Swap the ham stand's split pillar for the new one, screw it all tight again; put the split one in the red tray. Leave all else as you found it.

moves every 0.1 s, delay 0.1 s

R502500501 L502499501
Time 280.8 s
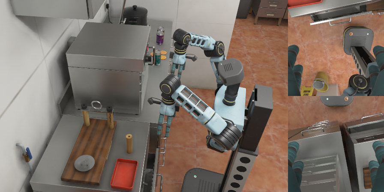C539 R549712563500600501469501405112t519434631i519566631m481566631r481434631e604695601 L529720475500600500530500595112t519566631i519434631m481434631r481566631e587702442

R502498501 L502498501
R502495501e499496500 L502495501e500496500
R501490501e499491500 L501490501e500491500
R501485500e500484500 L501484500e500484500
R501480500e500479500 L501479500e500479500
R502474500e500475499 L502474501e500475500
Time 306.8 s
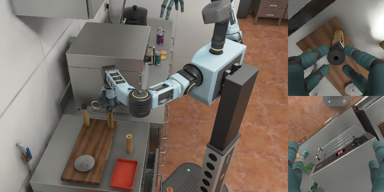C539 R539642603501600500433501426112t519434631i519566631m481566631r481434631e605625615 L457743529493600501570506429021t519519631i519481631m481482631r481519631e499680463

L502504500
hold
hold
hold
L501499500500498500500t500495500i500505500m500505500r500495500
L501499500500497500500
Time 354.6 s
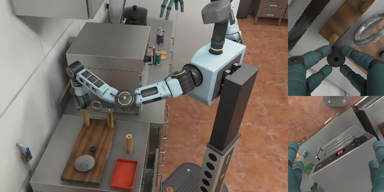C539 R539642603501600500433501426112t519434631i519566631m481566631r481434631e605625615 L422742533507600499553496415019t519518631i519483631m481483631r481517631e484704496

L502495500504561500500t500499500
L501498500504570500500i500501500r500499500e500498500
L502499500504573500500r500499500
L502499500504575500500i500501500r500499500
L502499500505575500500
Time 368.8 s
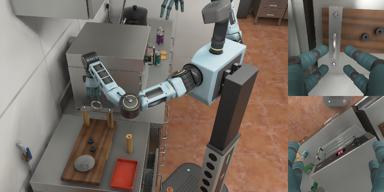C539 R539642603501600500433501426112t519434631i519566631m481566631r481434631e605625615 L440728531501600500489500401024t518520631i519480631m481480631r481521631e489697477

L502501500
hold
hold
L502509501500500501500i500502500m500501500r500499500
L502518501499500501500t500497499i500507498m500506498r500494498
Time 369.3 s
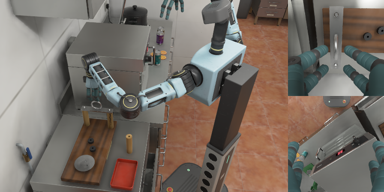C539 R539642603501600500433501426112t519434631i519566631m481566631r481434631e605625615 L440729531500600501488501401024t518520631i519480631m481480631r481520631e489696477

L502526501t500501500i500501500m500501500r500499500
L502526500t500497500i500505499m500505499r500495499
L502519500t500501501i500498501m500499501r500502501
L502510500t500497499i500504499m500504499r500497499
Lt500500501i500497501m500498501r500502501
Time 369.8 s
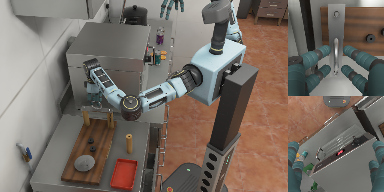C539 R539642603501600500433501426112t519434631i519566631m481566631r481434631e605625615 L440737531500600500488500401018t518519631i519484631m481483631r481517630e490698476

hold
Lt500501501
Li500498500
Lt500494500i500506500m500505500r500495500
Li500506500
Lt500494500m500506500r500495500
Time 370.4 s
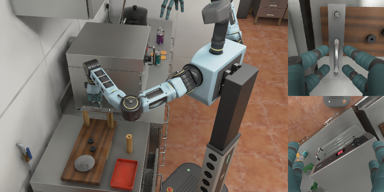C539 R539642603501600500433501426112t519434631i519566631m481566631r481434631e605625615 L440738531500600500488500401016t518516632i519484631m481483631r481517631e490698475

Lt500494500i500506500m500505500r500495500
Lt500494500i500506500m500505500r500495500
Li500506500m500505500r500495500
Lt500499499i500501499m500501500r500495500
Lt500492496i500511495m500509496r500492496
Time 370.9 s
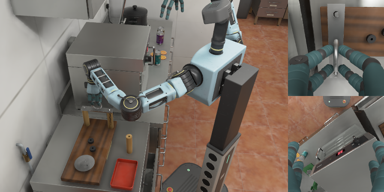C539 R539642603501600500433501426112t519434631i519566631m481566631r481434631e605625615 L440738531500600500488500401006t518511632i519489632m481488632r481511632e490698475

Lt500486493i500519490m500518491r500483492
Lt500482491i500526486m500525486r500477487
hold
Li500525486
hold
hold
L502498500
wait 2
L502491500
L502484500
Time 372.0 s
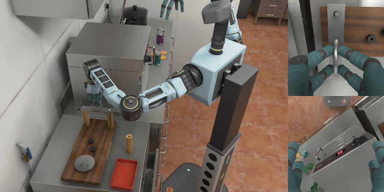C539 R539642603501600500433501426112t519434631i519566631m481566631r481434631e605625615 L440738531500600500488500401003t518509631i519490631m481490631r481509631e490698475

L502475500
L501471499
L497470491
L491473480
L484480469
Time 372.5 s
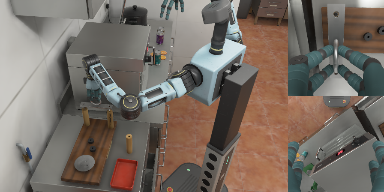C539 R539642603501600500433501426112t519434631i519566631m481566631r481434631e605625615 L439728530500600500488500401003t518509631i519490631m481490631r481509631e489696476

L480490461
L478501457
L479512459
L485529470
L491546482
